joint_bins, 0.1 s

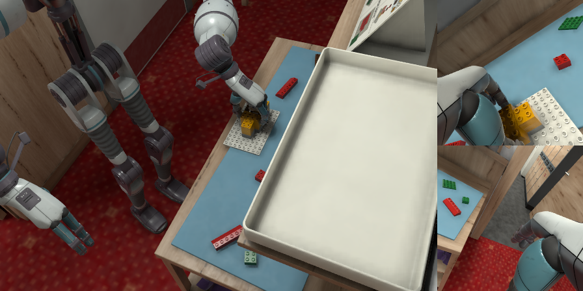R joints -32 66 31 136 49 -63 34, 428 -435 248, 1 1 -100, 100 1 1, 119, tips 21 -14 152, 30 130 154, 6 130 155. L joints 18 43 -42 125 6 -84 66, 502 189 71, 0 0 -100, -97 -23 0, 36, tips 22 -19 153, 22 -97 154, 9 -53 89. Torso joints 567. Base. Camera 1047 -470 1096, -44 40 -80, 78 62 -12

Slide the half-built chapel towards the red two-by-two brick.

128 128 128 128 128 128 128 255 128 128 128 128 128 128 128 128 128 128 128 128 128 128 128 128 46 128 128 128 128 128 128 128 128 127 128 128 128 128
